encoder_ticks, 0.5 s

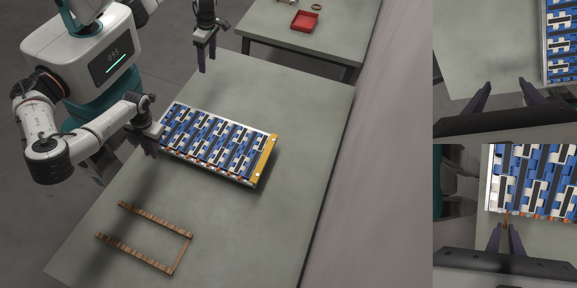R joints 107 35 -110 132 -87 73 3, 307 -113 916, 1 0 -100, 100 2 1, 20. L joints 116 77 -100 132 -75 98 57, 315 306 1011, 0 0 -100, 2 -100 0, 80. Torso joints 366. Base. Camera 796 -577 1827, -27 53 -80, 90 45 0
3262,2443,795,3547,1060,2879,2082,20,3364,2925,912,3550,1191,3159,2692,80,366,0,0,2048

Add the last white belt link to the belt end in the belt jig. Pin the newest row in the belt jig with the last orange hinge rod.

3278,2496,771,3569,1056,2878,2049,20,3364,2925,912,3551,1190,3159,2692,80,367,0,0,2048
